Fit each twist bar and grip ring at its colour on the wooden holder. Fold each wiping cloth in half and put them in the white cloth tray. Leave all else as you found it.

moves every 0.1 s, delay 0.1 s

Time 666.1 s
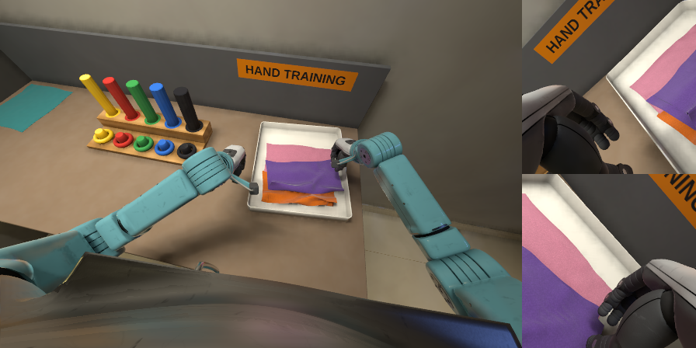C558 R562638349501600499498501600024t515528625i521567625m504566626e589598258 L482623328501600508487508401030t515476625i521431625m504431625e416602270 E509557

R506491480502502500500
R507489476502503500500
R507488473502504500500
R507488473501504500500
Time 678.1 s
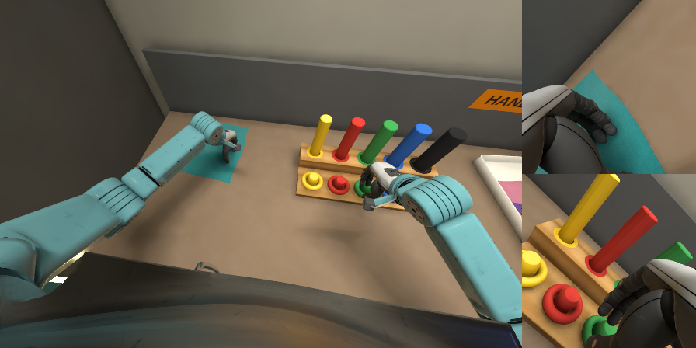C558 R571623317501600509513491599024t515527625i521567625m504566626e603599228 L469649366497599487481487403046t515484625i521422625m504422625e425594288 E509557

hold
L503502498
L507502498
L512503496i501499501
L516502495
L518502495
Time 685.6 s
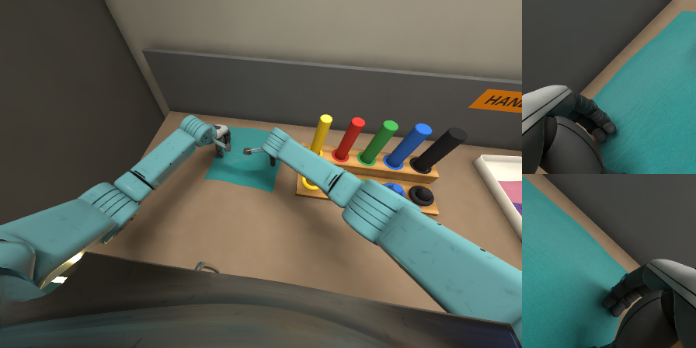C558 R510649364500600502519498598050t515514625i521579625m504579626e550584283 L462649373501600502482502402050t515486625i521420625m504420625e422595285 E509557

R500502500 L500502500
R500503500 L500502500
R500503500 L500503500
R500503500 L500503500
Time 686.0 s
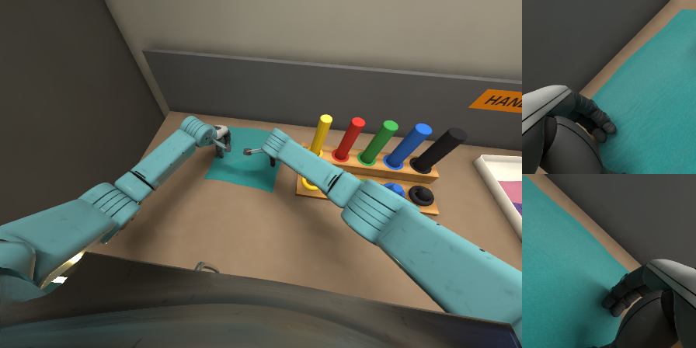C558 R510650364500600502519498598050t515514625i521579625m504579626e550583283 L462650373501600502482502402050t515486625i521420625m504420625e422595285 E509557

L500503500
R501503500
L500504500t501500500
hold
L500503499
Rm500500499 Lt501499500
Lt502499500
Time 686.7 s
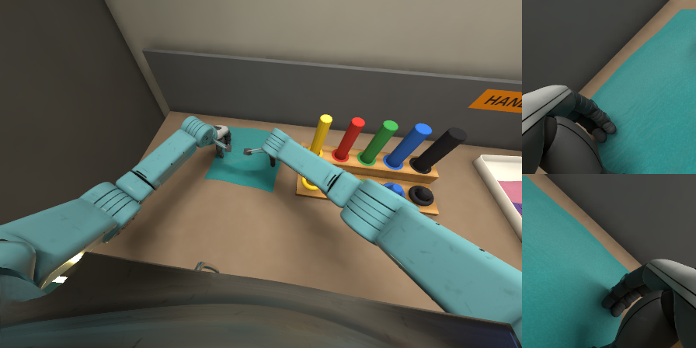C558 R510650365500600501519499598050t515514624i521579625m504579625e550583284 L462650374501600502482502402051t514486624i521420625m504420625e423595286 E509557

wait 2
Rm500500501
hold
Lt503499500
hold
Rt500503500i500497500m500497500 Lt502497500i500503500m500503500
Rt500505500i500495500m500495500 L500504500t501495500i500505500m500505500
Rm500495500 Li500505500
Rt500505500i500496500m500495500 L500503500i500505500m500505500
Rt500505500 Lt501495500
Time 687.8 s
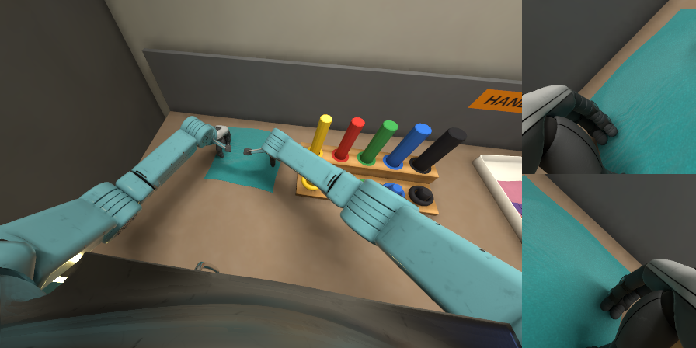C558 R510650365500600502519498598045t515515625i521575625m504575626e550583284 L462650374500600501482502402046t514485624i521425625m504424625e423595286 E509557

Lt501495500
Rt500502500 Lt501496500i500502500m500501500
R501503501500500499500t501505499i500498499m500498499 Lt501492499i500504499m500502499
Rt501509499i500495499m500497499 Lt502488498i500507498m500503499
Rt501512498i500494499m500496499 Li500506499
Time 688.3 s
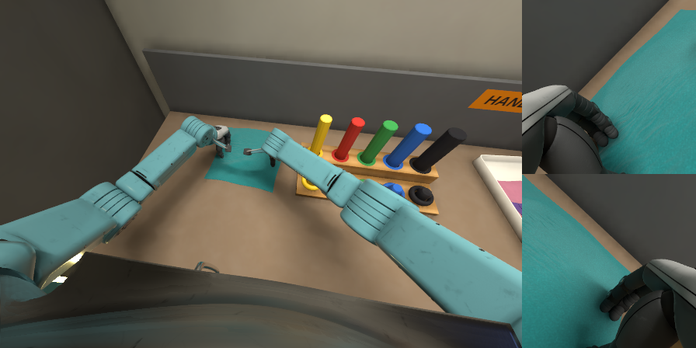C558 R510650365500600501519499598042t515515625i521572625m504573625e549583284 L462650374501600501482502402042t514485624i521428625m504427625e423595286 E509557

Lt502489499m500503500
R501502501t501511499i500497500m500497500 L500503500t501492499i500503500
Ri500497500m500497500 Li500503500m500503500
R501502500t500504500i500499500m500498500 Lt500498500
